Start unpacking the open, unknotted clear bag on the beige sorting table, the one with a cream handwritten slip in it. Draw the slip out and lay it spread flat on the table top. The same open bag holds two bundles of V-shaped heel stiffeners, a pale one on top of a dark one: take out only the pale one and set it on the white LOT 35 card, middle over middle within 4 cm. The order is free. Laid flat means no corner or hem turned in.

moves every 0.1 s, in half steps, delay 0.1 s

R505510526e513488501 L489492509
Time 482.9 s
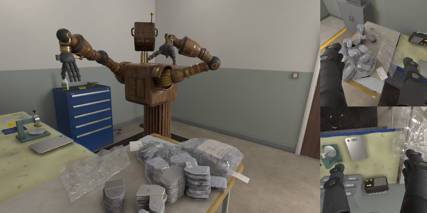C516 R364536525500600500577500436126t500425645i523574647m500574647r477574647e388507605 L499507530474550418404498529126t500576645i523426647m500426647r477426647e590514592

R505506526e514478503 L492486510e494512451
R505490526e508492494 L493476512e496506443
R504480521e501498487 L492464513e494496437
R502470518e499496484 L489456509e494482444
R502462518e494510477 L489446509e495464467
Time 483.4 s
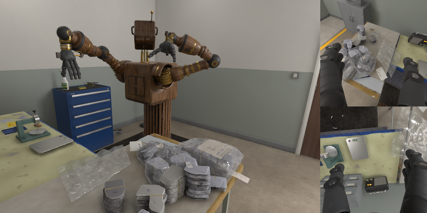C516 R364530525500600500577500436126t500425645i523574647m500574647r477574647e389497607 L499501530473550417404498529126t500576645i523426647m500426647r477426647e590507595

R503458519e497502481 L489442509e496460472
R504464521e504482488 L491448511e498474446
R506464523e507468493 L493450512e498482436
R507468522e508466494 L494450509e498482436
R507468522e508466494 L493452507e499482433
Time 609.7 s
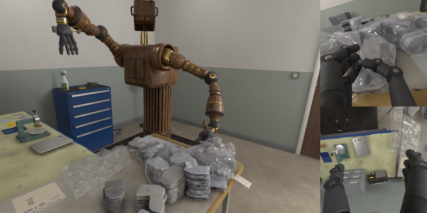C516 R363499527501600503576501434126t500425645i523574647m500574647r477574647e389465607 L553623487443517420425529560007t500487629i523463647m500462647r477480649e585539582

hold
hold
hold
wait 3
Lr500500501
Lr500499500
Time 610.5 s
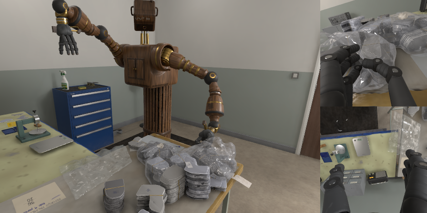C516 R363499527501600503576501434126t500425645i523574647m500574647r477574647e389465607 L553623487443517420425529560007t500487629i523463647m500462647r477483649e585539582

Lr500500499
Lr500501499
Lr500502499
Lr500503500
Lr500503500
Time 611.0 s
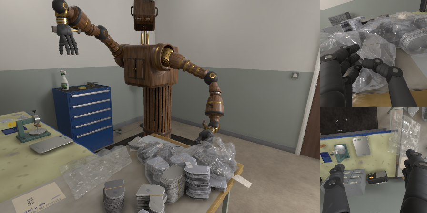C516 R363499527501600503576501434126t500425645i523574647m500574647r477574647e389465607 L553623487443517420425529560007t500487628i523463647m500462647r477482648e585539582

Lr500504500
hold
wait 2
L502492511r500502500
L506490516500500500500
L509490521r500501499
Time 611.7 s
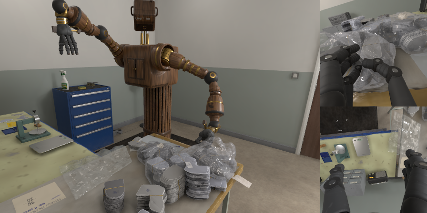C516 R363499526501600503576501434126t500425645i523574647m500574647r477574647e389465607 L553622488443517420425529560007t500487629i523463647m500462647r477484649e586537582

L510492522r500499499
L508494519r500498499
L502494513r500497499
hold
Lr500498499
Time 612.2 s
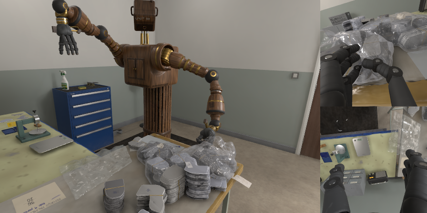C516 R363499527501600503576501434126t500425645i523574647m500574647r477574647e389465607 L555622491443517420425529560007t500487628i523463647m500462647r477482648e587536582

R504502521
hold
R504506524
Lt500499498
Lt500514507
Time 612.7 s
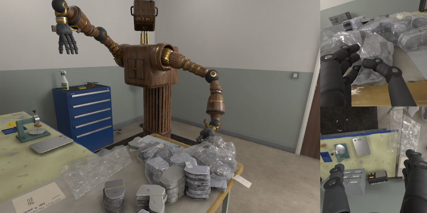C516 R363498526501600503576501434126t500425645i523574647m500574647r477574647e388467606 L555622491443517420425529560007t500487629i523463647m500462647r477481647e587536582

Lt500513504
Lt500513505
Lt500514504
Lt500515504
Lt500518506
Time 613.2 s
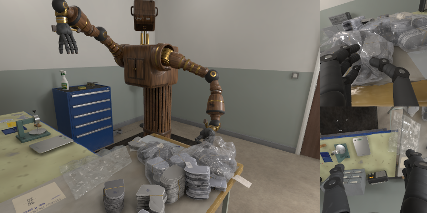C516 R363498527501600503576501434126t500425645i523574647m500574647r477574647e388467606 L555622491443517420425529560026t500506637i523463647m500462647r477481647e587536582

Lt500527508
Lt500524507
hold
hold
hold
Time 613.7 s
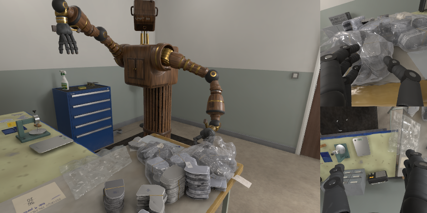C516 R363498527501600503576501434126t500425645i523574647m500574647r477574647e388467606 L555622491443517420425529560053t500533645i523463647m500462647r477481647e587536582

hold
L498496516
L498496526
L496496529
L496496527
L496496527
